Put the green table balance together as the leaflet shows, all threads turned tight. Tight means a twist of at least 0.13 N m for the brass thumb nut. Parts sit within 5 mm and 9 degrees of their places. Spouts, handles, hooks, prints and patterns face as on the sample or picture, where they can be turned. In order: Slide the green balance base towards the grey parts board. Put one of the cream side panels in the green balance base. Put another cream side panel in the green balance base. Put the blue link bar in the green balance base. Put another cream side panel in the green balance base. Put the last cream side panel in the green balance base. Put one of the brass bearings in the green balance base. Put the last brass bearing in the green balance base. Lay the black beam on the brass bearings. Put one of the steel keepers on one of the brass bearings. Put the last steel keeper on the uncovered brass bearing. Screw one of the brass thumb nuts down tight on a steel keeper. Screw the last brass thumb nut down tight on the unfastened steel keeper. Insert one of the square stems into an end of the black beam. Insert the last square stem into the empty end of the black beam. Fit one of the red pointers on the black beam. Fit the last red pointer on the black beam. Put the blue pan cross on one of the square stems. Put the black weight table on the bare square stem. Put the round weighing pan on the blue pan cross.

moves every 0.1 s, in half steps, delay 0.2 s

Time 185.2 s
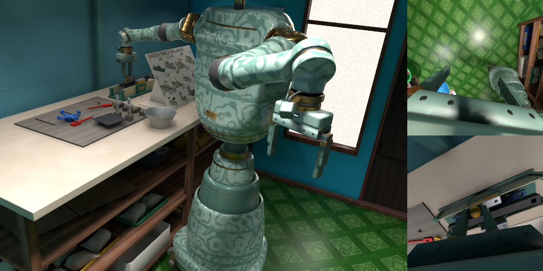C523 R403622741499600498563502577031e461553700 L553582422500600501436500577110e518548481

R501498502498386501500
R502498499498388501500e501500502
R500500500500388500500
R500500500500388500500
R501500502500386500500
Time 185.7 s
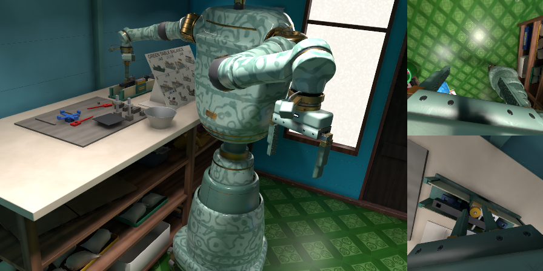C523 R403622741499600498479502598031e461552700 L553582422500600501436500577110e518547481

R500498500500386500500
R500498500500386500500
R500498500500388500500e504500500
R501500502498388501500
R501500502498388501500
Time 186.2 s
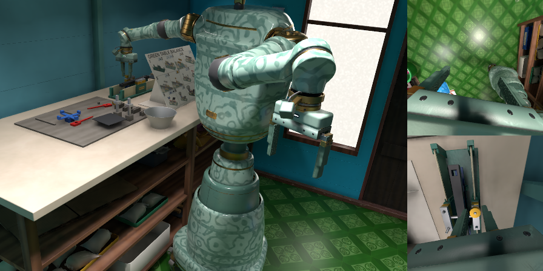C523 R403622741499600498406500533031e460550700 L553582422500600501436500577110e518548481

R500500500500386500500
R502500499500386500500
R500498500500386500500e500500500
R501498502498388501500
R501500502498388501500
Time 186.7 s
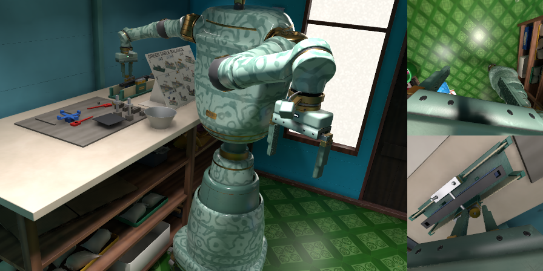C523 R403622741499600498423498437031e460549700 L553582422500600501436500577110e518547481

R500500500500386500500
R500498500501388502500
R500498500498388501500e504500500
R503500501500388500500
R500500500500386500500
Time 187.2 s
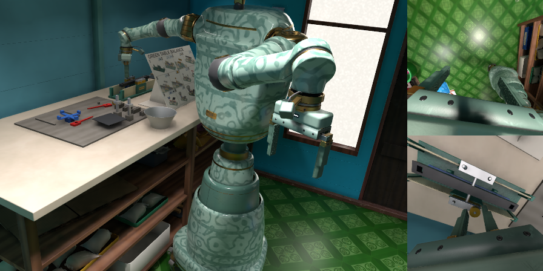C523 R403622741499600499522499403031e460548700 L553582422500600501436500577110e518548481

R500498500500386500500
R501498502500388500500
R502500499500386500500e498502501
R499500498500386500500
R500500500497396499500
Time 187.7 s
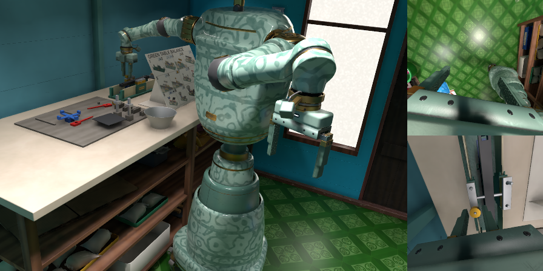C523 R403622741499600499595501468031e460547701 L553582422500600501436500577110e517548481

R503500501499434498500
R499498498500474500500
hold
R503500501500500500489
hold
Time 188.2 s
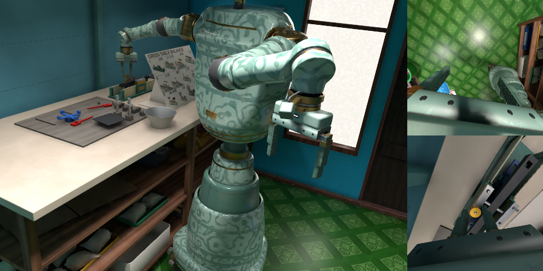C523 R403622741499600498596502528031e459547700 L553582422501600501436500577110e518548481

R500500500
hold
R500500500500508500495
R500500500500546500500
R500500500500586500500e504506500
R500500500500608500500
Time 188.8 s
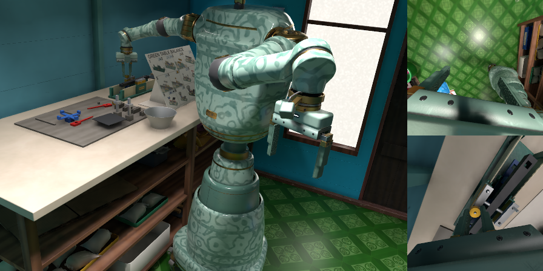C523 R403622741499600498596502526023e459547700 L553582422500600501436500577110e518547481

R500500500500612500500
R500500500500614500500
R500500500500614500500e503508501
R500500500500612500500
R500500500500614500500
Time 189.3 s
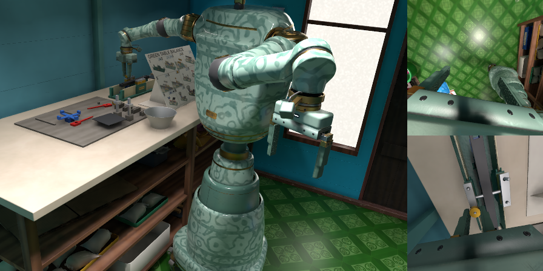C523 R403622741499600498580500440023e459547700 L553582422500600501436500577110e518547481

R502500499500612500500
R502500499500612500500
R502500499500612500500e504504502
R502500499500614500500
R502500499500612500500
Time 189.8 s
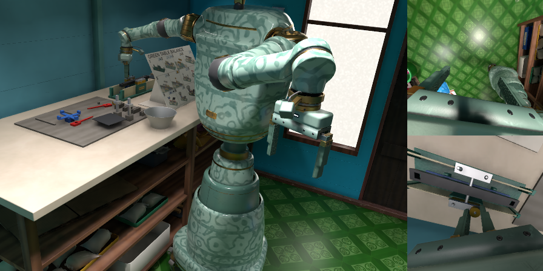C523 R403622741498600498492498400023e460548701 L553582422500600501436500577110e518547481

R502500499499612498500e496506498
R502500499499612498500
R502500499500612500500
R502500499502614499500
R502500499499612498500e499510498
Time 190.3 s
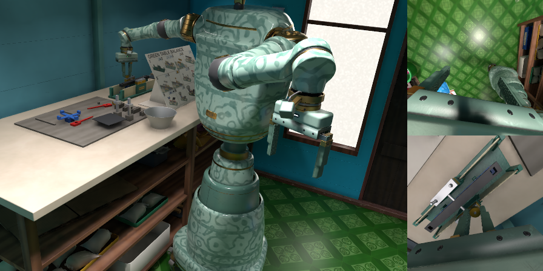C523 R403622741498600498411498454023e460549700 L553582422500600501436500577110e518547481

R502500499499614498500
R502500499500612500500
R502500499500614500500
R502500499499612498500
R502500499499612498500e498510497
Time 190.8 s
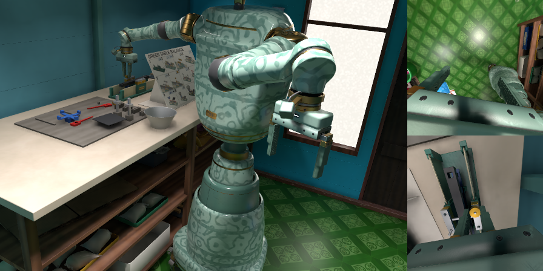C523 R403622741498600498410499543023e461551701 L553582422500600501436500577110e518548481

R500500500500610500500
R500500500500586500500
R503500501500460500500
hold
hold
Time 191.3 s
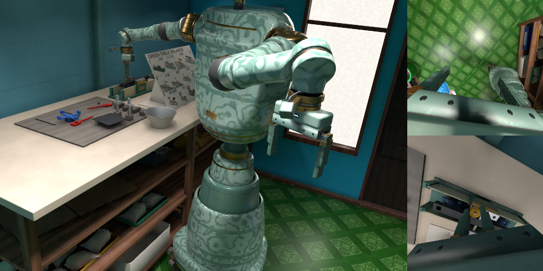C523 R403622741498600498491501600022e461552700 L553582422500600501436500577110e518548481

hold
hold
R501500502500524500500
R501500502500542500500
R500500500500534500500
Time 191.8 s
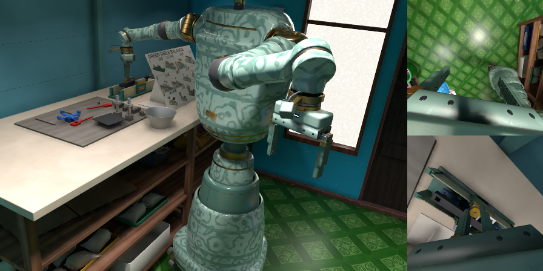C523 R403622741498600498462501593022e461551701 L553582422500600501436500577110e518548481

hold
hold
hold
R501500502500524500500
R501500502500544500500
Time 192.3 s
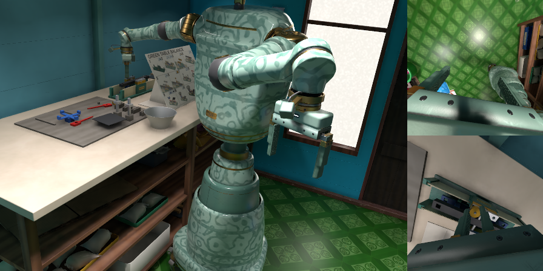C523 R403622741498600498480501598022e461551700 L553582422500600501436500577110e518548481

R501500502500534500500
R500500500500514500500
hold
hold
R500500500500502500512
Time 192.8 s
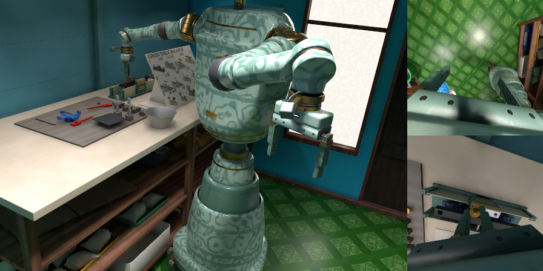C523 R403623741498600498501502600022e461551700 L553582422500600501436500577110e518548481

hold
hold
hold
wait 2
R501492502
R500484500
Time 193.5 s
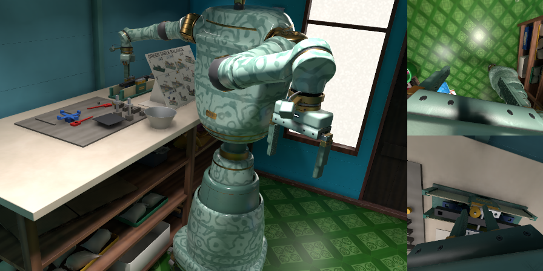C523 R403623741498600498502502600034e461551700 L553582422500600501436500577110e518548481

R502476499
R502472499500498500500
R501472495500490500500e514490508
R500476488500480500500e512496509
R500482479499462498500
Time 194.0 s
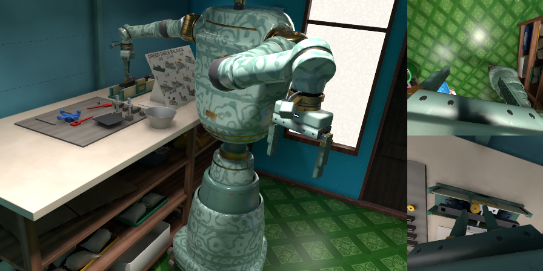C523 R403618741498600498501502600034e462549702 L553582422500600501436500577110e518548481

R497490471499446498500
R498496464499432498500
R498500460499424498506
R499502459499422498500e517498506
R499504459500422500500
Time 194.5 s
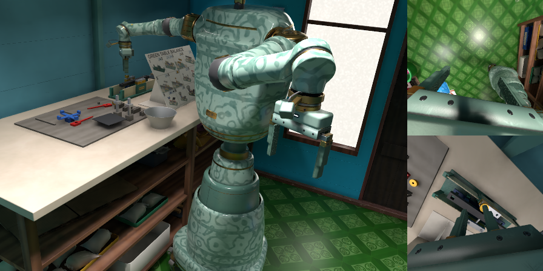C523 R403614735500600498463502593034e466547704 L553582422501600501436500577110e518548481

R499506459498422501500
R499508459497422499500
R499508459499422498500
R497508458499420498500e503494501
R498508460499420498500e503500501
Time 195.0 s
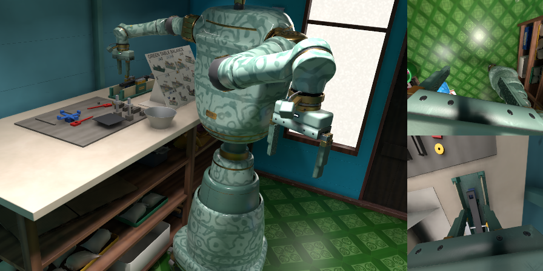C523 R402616723501600499408501540040e470545705 L553582422500600500436500577110e518547481

R499508459499420498500
R499508459497422499500
R498508460497422499500
R498508460499422498500e497498499
R497508458500422500500
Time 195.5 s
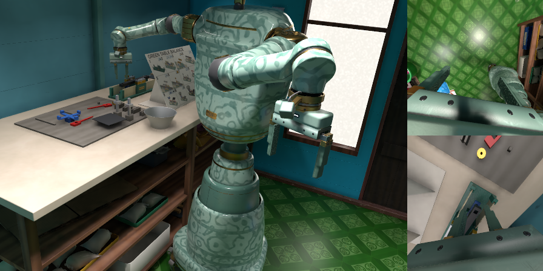C523 R402618712501600500405501469040e470543705 L553582422500600501436500577110e518548481

R497508458497422499500
R499510459497422499500
R499512459497420499500e489496497
R498514460500420500500e494498497
R497514458500422500500e491500496
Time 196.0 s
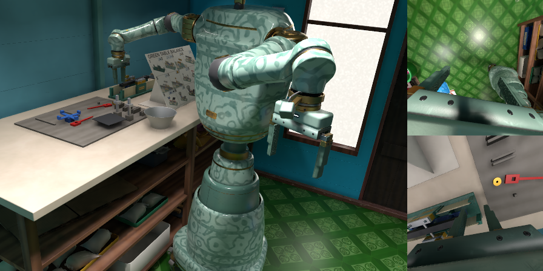C523 R401620701501600500449501414040e469541705 L553582422500600501436500577110e518548481

R497514458497422499500e488496495
R498518457497422499500e483496494
R499524459499422498500e482498492
R498528460499422498500e479504491
R496530461497424499500
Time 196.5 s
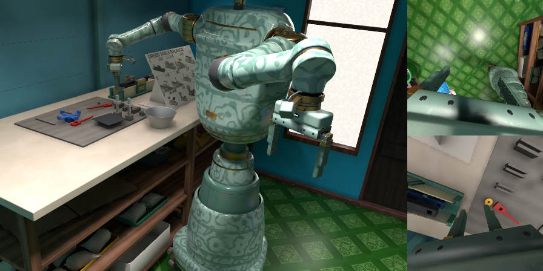C523 R400625690500600501518501402040e465541704 L553582422500600501436500577110e518547481

R499530466497434499500
R501530474499448498500
R501522481500466500500
R499514491500482500500
R501506497
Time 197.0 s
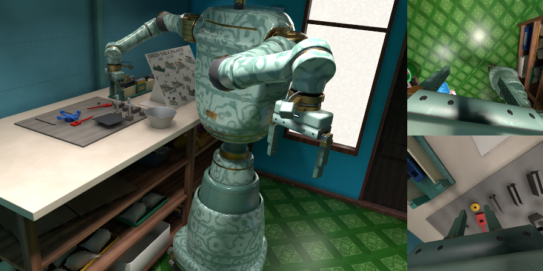C523 R400632682500600500567500426040e459541701 L553582422500600501436500577110e518548481

hold
hold
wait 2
R499506503498500501500
R498514504497498502500
R496524505
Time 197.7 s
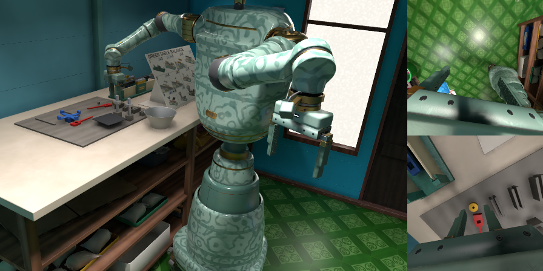C523 R400634680500600500573500431040e458541700 L553582422500600501436500577110e518547481

R496530505498500501500
R497524502498500501500
R498516501
R500508500
hold
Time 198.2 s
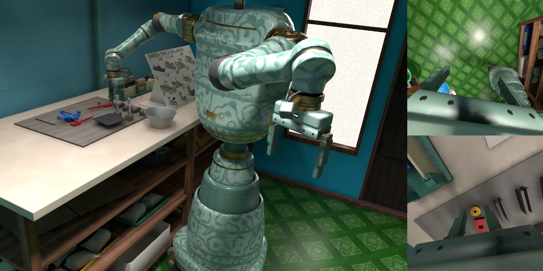C523 R399641681499600498573499432040e455542698 L553582422500600501436500577110e518547481

hold
R501500502500500500460
hold
hold
hold
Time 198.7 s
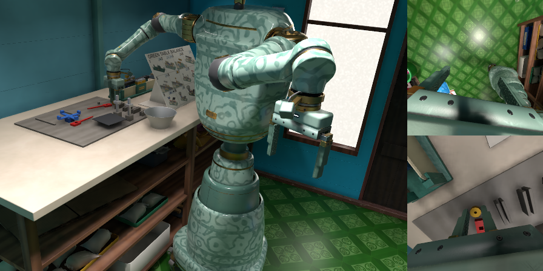C523 R399641681499600498573499432023e454542698 L553582422500600501436500577110e518547481

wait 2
R502492499
R503482501
R506466510500496500500
R510452522500492500500
R520440542500484500500
R526436561500478500500
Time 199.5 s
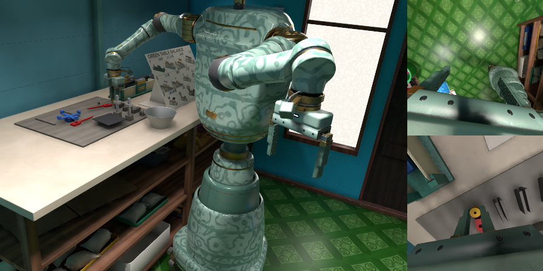C523 R399639682499600498573499432023e457541700 L553582422500600501436500577110e518548481

R534440579499472498500e563484526
R539450591501468497500
R542460601502464499500
R544468604502462499500
R547474605502462499500e540488509
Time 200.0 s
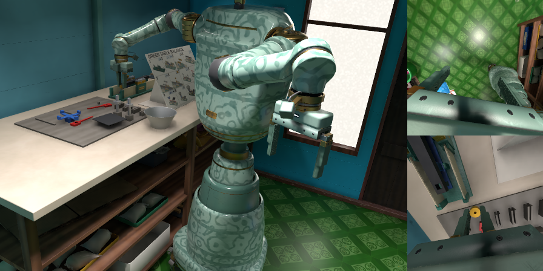C523 R405624696499600498585500447023e472537706 L553582422500600501436500577110e518547481

R547478605502462499500e532494507
R546482607502460499500e528496505
R544484604502462499500e514498504
R537492587500468500500e510504501
R531498570500474500500
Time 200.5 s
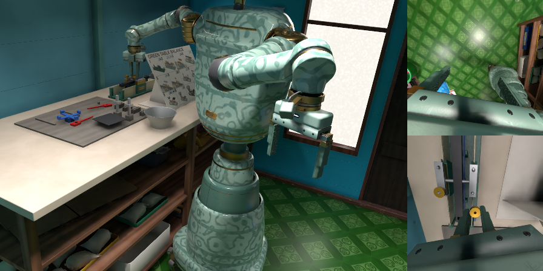C523 R418616727499600499598500482023e482533708 L553582422500600501436500577110e518547481

R519502545502482499500
R511504526502490499500
R503504510
R502502503500498500500
hold
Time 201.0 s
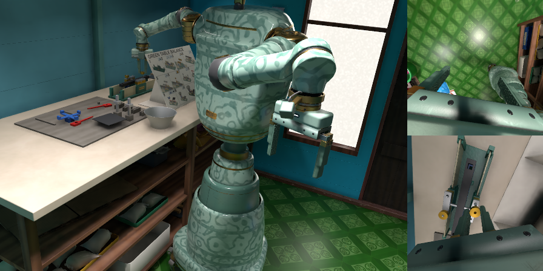C523 R424616743499600500600501502023e482534708 L553582422500600501436500577110e518547481

hold
hold
R503500501
R504504502498500501500
R502508503
R501510502
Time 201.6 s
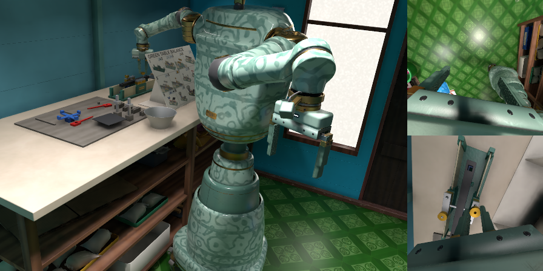C523 R425617743499600500600501503023e482535708 L553582422500600501436500577110e518548481

R500510500
R500510500
R501510502
R501510502
R500510500499500503500
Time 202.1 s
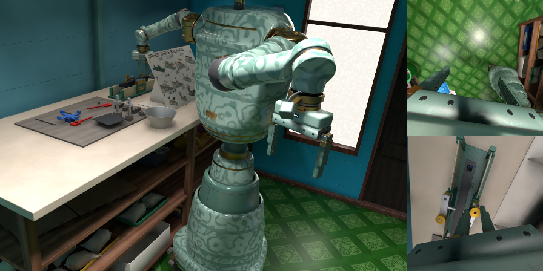C523 R425620743499600499600501503023e482536708 L553582422500600501436500577110e518548481

R500510500
R500508500
R500500500500500500500
hold
hold
